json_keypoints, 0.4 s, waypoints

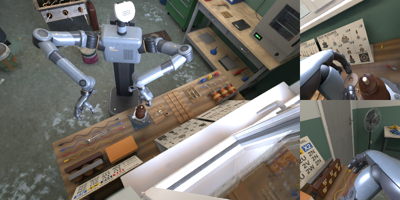R 579 -214 324, 55 34 -77, 52 -86 0, 72, tips 17 2 124, 28 91 125, 6 91 124, -13 40 66. L 460 179 284, 11 -7 -99, -54 -84 0, 15, tips 17 -24 107, 26 -67 109, 6 -44 68, -13 -42 60. Base. Camera 987 66 1344, -46 13 -88, 4 99 12
{"right": {"points": [513.1, -254.6, 415.4, 555.1, -175.0, 323.7, 602.7, -253.5, 323.3], "thumb": [16.5, 2.4, 123.7], "index": [27.6, 90.6, 124.6], "middle": [5.6, 90.7, 124.3], "ring": [-13.1, 40.3, 66.4]}, "left": {"points": [446.9, 187.4, 402.9, 450.7, 164.0, 284.0, 469.4, 193.0, 283.9], "thumb": [17.4, -24.4, 107.4], "index": [25.8, -67.2, 109.4], "middle": [5.6, -43.7, 67.6], "ring": [-13.4, -41.6, 60.3]}, "base": [0.0, 0.0, 0.000]}

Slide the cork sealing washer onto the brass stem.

{"right": {"points": [511.9, -254.2, 416.1, 554.0, -174.6, 324.4, 601.7, -253.1, 324.1], "thumb": [16.6, 2.7, 123.7], "index": [27.2, 90.5, 124.5], "middle": [5.6, 90.9, 124.4], "ring": [-13.3, 40.2, 66.5]}, "left": {"points": [454.2, 178.4, 400.4, 459.8, 158.3, 281.2, 476.6, 184.4, 281.7], "thumb": [17.7, -24.9, 106.6], "index": [25.8, -62.8, 107.8], "middle": [5.6, -43.6, 68.1], "ring": [-13.2, -41.1, 60.6]}, "base": [0.1, 0.0, 0.000]}
